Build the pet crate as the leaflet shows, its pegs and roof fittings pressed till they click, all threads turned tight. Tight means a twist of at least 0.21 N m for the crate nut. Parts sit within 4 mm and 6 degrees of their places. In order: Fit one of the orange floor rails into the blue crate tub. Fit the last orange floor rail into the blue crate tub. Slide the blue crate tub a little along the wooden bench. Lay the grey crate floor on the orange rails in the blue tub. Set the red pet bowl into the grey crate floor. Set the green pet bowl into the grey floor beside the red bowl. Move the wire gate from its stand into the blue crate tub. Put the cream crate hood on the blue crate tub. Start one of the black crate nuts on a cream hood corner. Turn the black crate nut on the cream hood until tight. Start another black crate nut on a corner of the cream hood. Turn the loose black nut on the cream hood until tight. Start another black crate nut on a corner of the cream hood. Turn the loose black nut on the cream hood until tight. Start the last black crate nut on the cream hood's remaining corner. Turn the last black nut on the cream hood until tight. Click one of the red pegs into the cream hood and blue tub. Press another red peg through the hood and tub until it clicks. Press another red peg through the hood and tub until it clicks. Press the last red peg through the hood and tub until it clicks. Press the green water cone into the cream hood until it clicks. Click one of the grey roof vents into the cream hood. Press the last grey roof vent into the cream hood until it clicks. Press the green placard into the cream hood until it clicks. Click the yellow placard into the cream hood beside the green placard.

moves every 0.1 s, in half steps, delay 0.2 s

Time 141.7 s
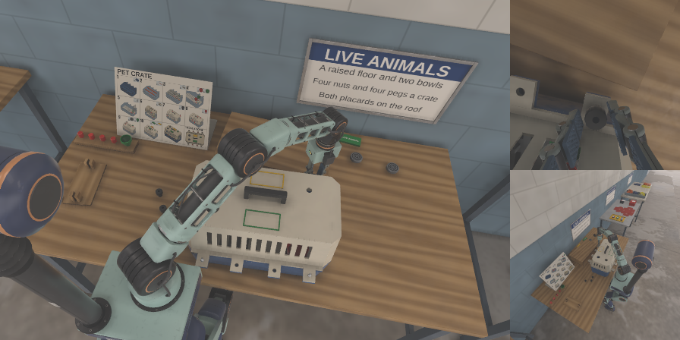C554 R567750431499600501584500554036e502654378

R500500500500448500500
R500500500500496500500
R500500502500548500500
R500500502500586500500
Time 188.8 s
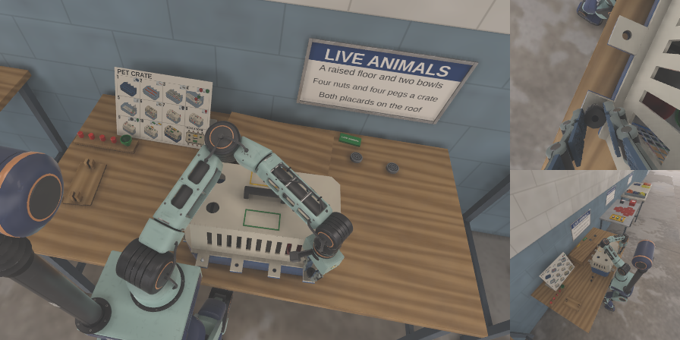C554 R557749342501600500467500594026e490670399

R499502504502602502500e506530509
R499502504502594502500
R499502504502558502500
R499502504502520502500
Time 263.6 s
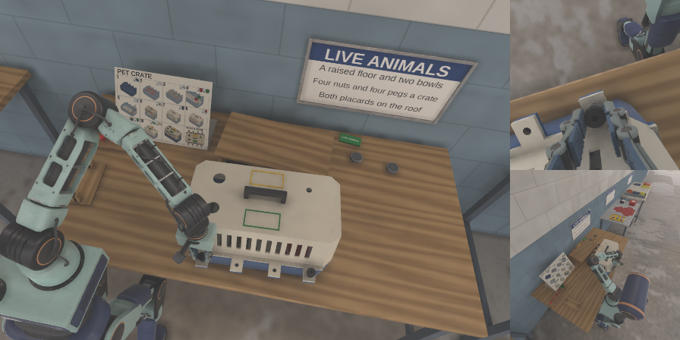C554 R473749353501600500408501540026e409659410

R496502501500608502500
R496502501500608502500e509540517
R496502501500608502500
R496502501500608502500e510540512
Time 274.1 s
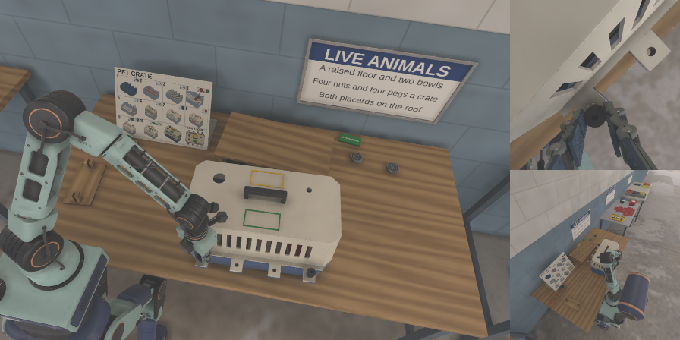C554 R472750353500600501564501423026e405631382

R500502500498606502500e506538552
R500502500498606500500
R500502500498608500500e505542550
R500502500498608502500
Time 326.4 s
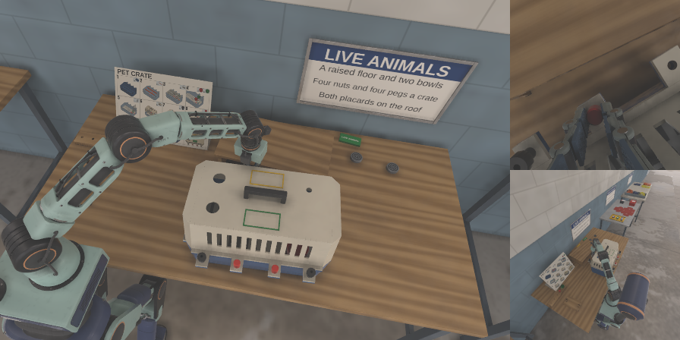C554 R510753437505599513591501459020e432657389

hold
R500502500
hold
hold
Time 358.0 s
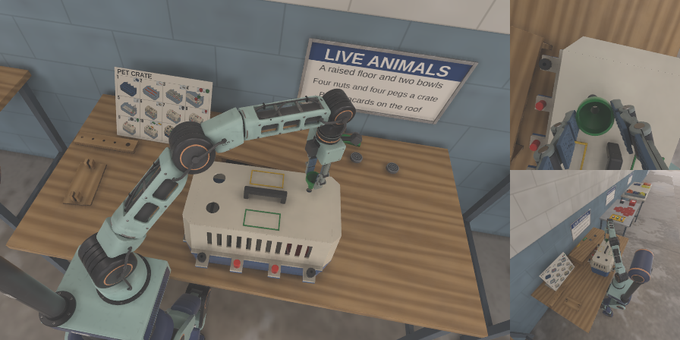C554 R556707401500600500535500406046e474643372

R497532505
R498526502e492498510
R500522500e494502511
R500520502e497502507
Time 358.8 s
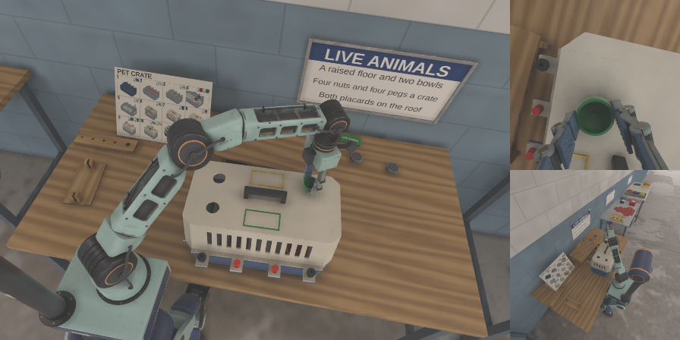C554 R556716402500600501535500406046e472643374

R500508500
R500518500
R498526500
R496526501500500502500
R496536501
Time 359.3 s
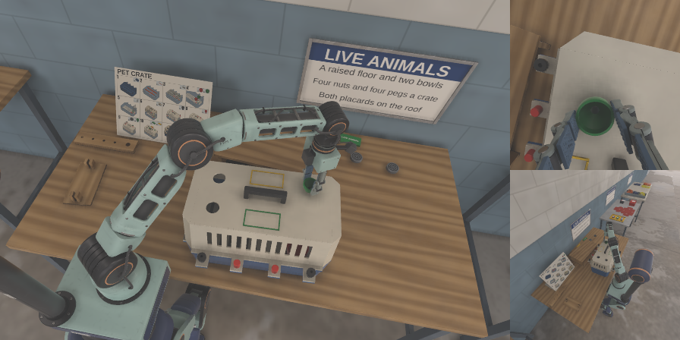C554 R556718402500600501535500406046e472643375

R496544501499500504500
R496546501
hold
hold
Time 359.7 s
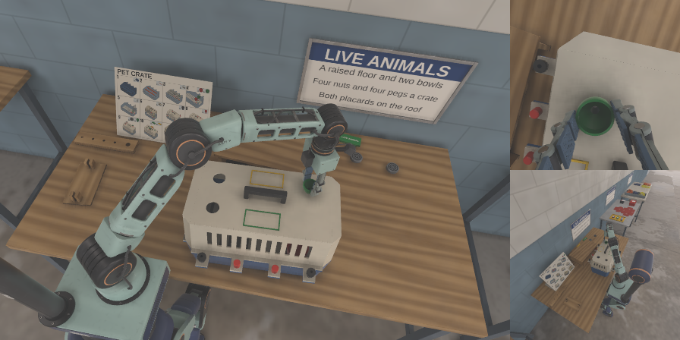C554 R556719401502600501535501406046e472643375

R496532503
R496520503
R498508502498500502500
R498498502
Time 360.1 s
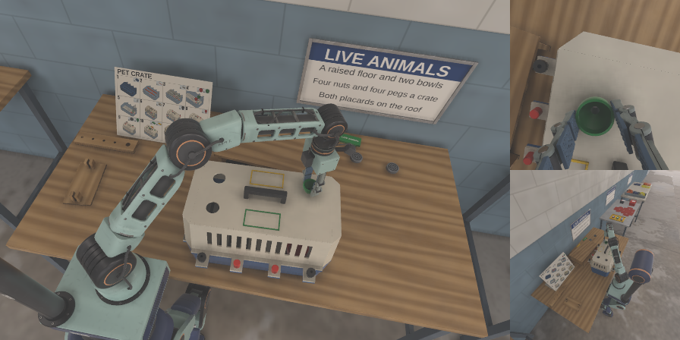C554 R556719402501600501535501406046e472643375

R498496502
hold
hold
R498496502500500500515
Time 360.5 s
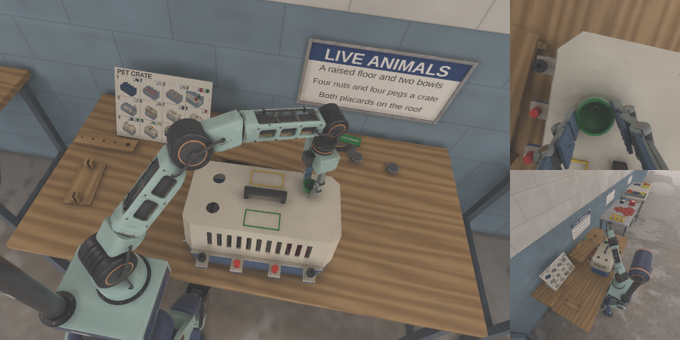C554 R556719402501600501535501406046e472643375

hold
hold
hold
hold
hold
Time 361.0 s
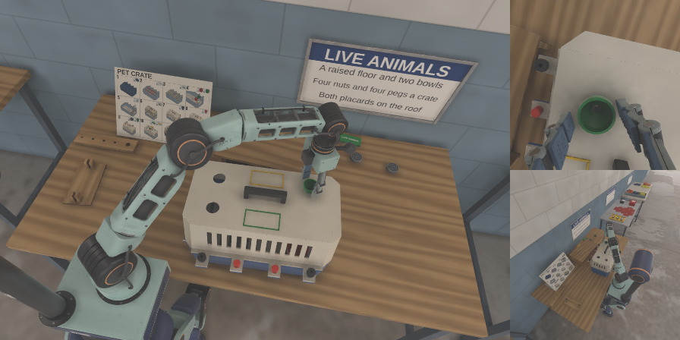C554 R556718402501600501535501406061e472643375

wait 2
R500476498
R498454500
R496454509500496500500
R491470516502494500500
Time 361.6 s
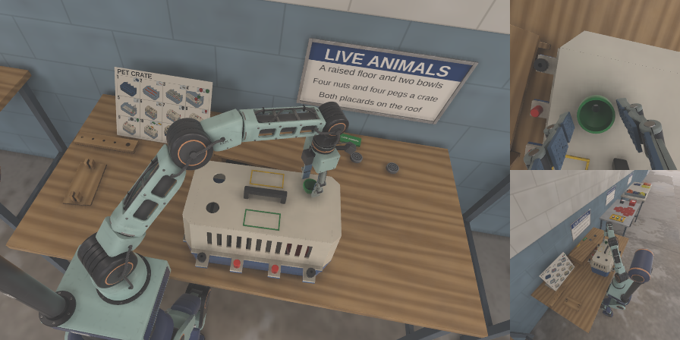C554 R556715402501600501535501406061e472642374

R494488511
R497496505500498500500
hold
R500500500
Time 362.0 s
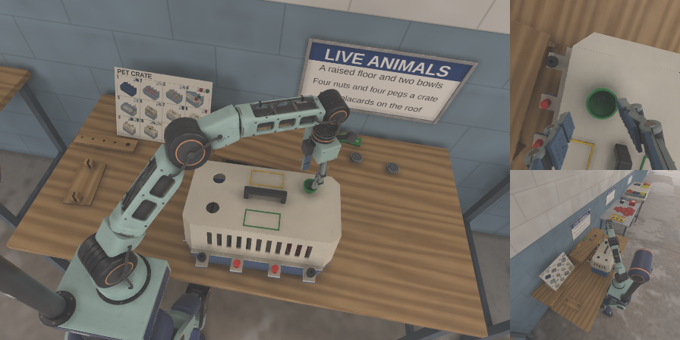C554 R555709404501600502538501407061e471642374

hold
hold
hold
R500502498
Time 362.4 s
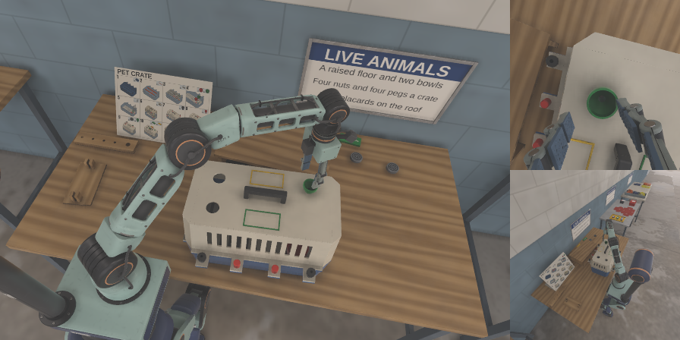C554 R555709404501600501538501407061e471642374

hold
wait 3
B500498500
B500496500
B500493500
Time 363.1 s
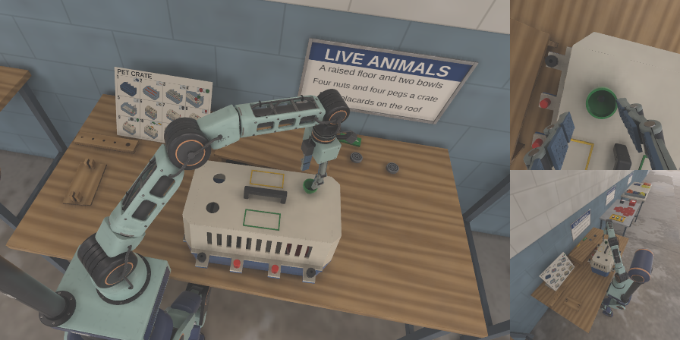C554 R555709404501600501538501407061e471641374

R500500500 B500491500
B500489500
B500487500
B500485500
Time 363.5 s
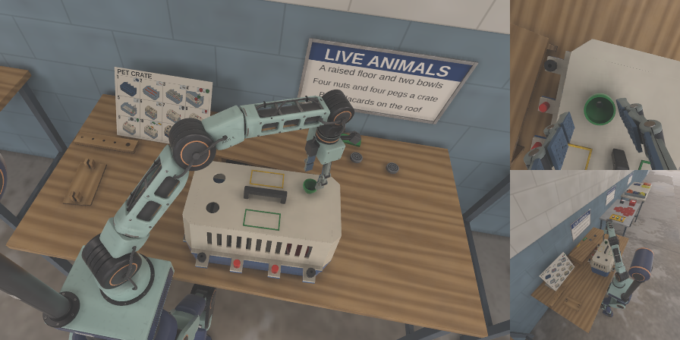C554 R558709403501600501538501407061e475641373

B500483500
B500481500
B500479500
B500477499
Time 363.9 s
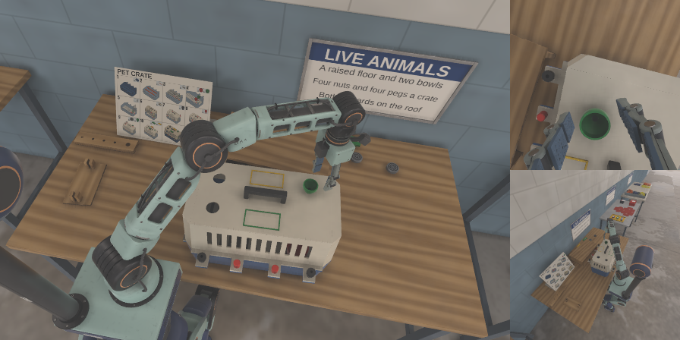C554 R566709402501600501538501407061e482641372

B500476499
B500474500
B500473500
B500471500
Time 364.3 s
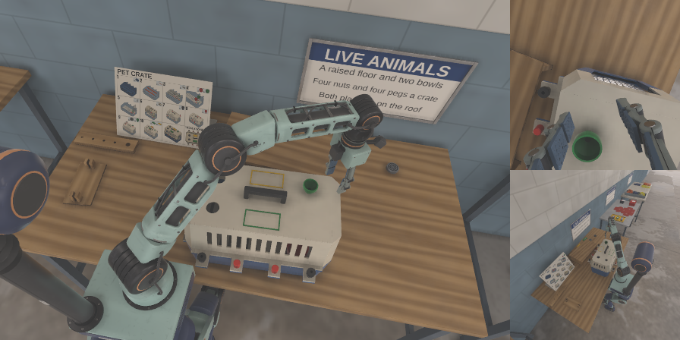C554 R576709400501600501538501407061e493641370

B500469500
B500467500
B500466500
B500466499
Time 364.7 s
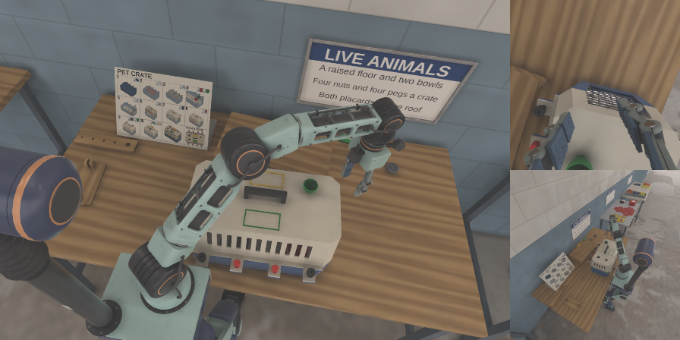C554 R590709398501600501538501407061e506641368

B500464499
B500463500
B500462500
B500462500
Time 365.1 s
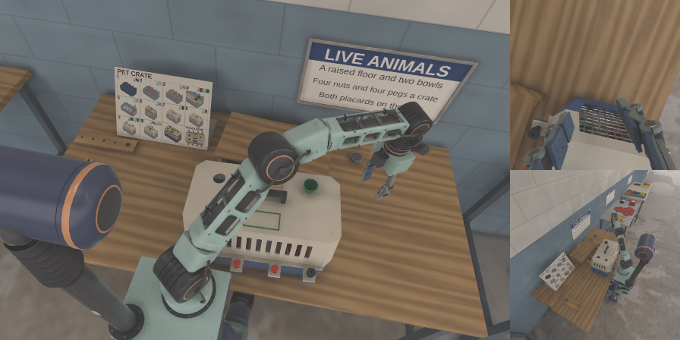C554 R606709395501600501538501407061e522641365

B500462500
B500461500
B500461499
B500461499
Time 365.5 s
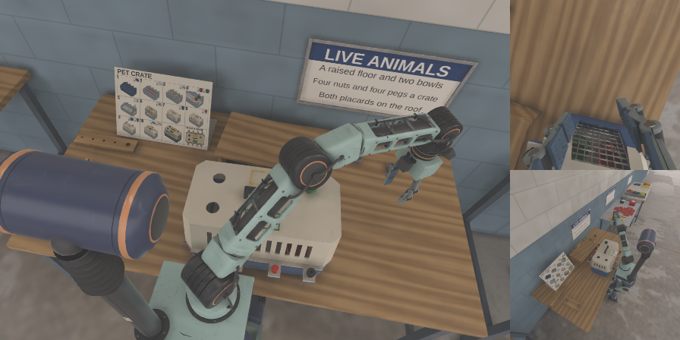C554 R623709392501600501538501407061e539641362

B500460500
B500460500
B500460500
B500461499
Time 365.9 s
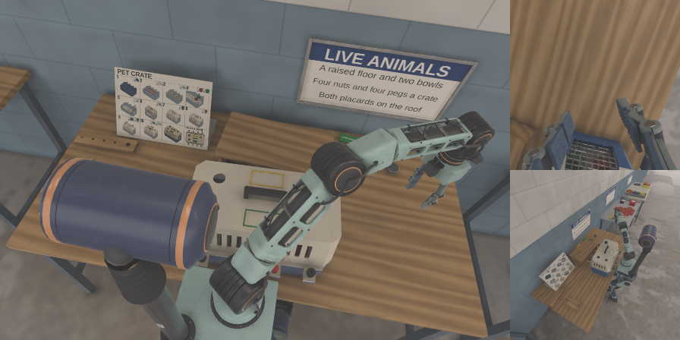C554 R640709389501600501538501407061e557641359

B500462499
B500462500
B500462500
B500463500
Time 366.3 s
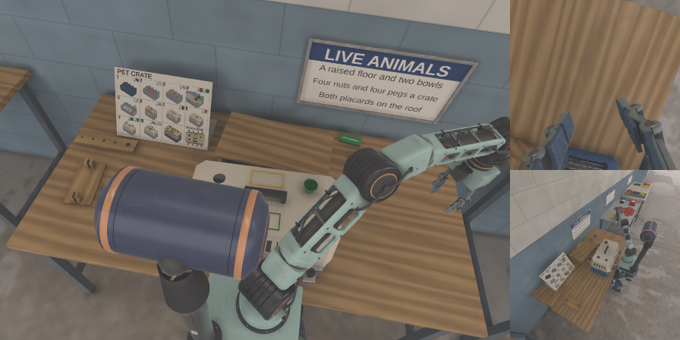C554 R657709386501600501537501407061e574641356

B500464500
B500465500
B500466499
B500468499
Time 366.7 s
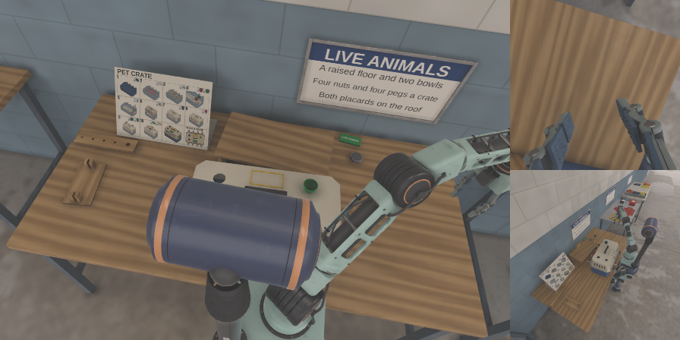C554 R673709383501600501537501407061e590641353

B500469500
B500469500
B500471500
B500473500
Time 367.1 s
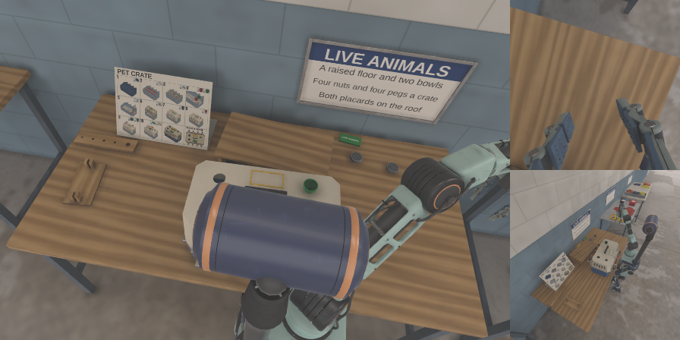C554 R687709380501600501537501407061e604641351

B500475500
B500476500
B500478500
B500480500
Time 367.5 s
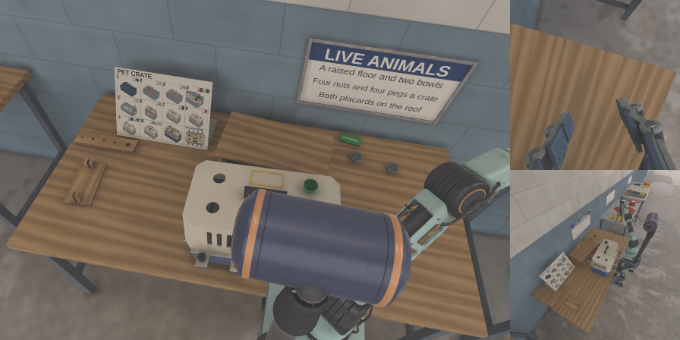C554 R699709378501600501537501407061e615641349

B500482499
B500484499
B500486500
B500488500
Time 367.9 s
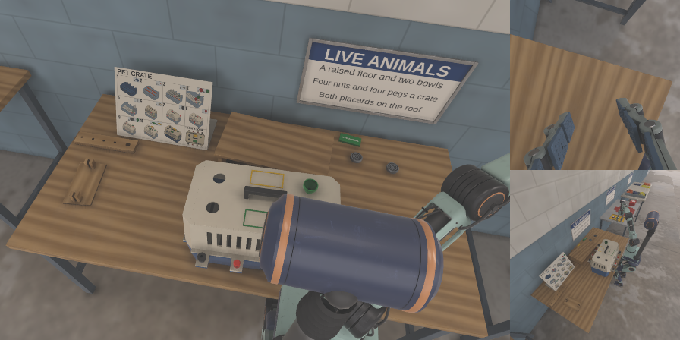C554 R707709377501600501537501407061e623641347

B500490500
B500492500
B500494500
hold
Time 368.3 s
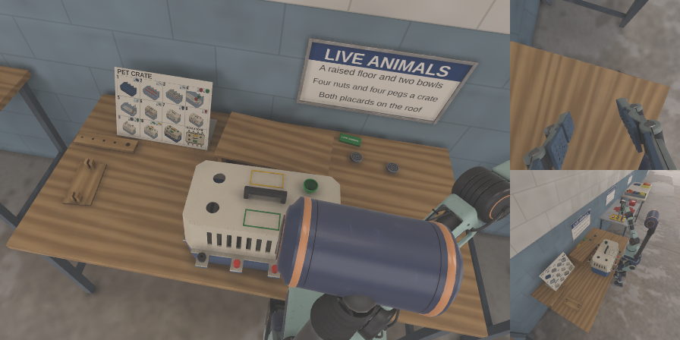C554 R711709376501600501537501407061e628641346

hold
hold
hold
R498502502
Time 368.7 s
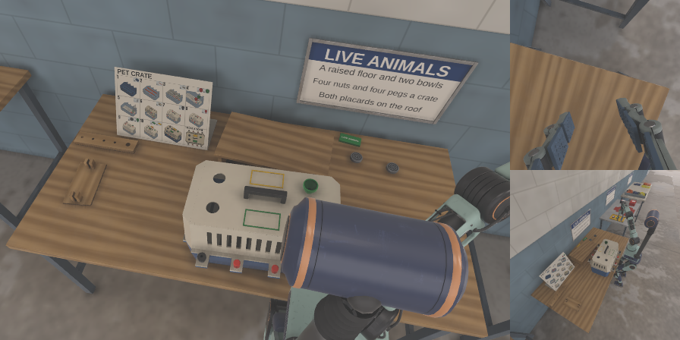C554 R712709376501600501537501407061e628641346

R493510516502496500500
R484520532502492500500
R473530552504488497500
R464540568506484497500
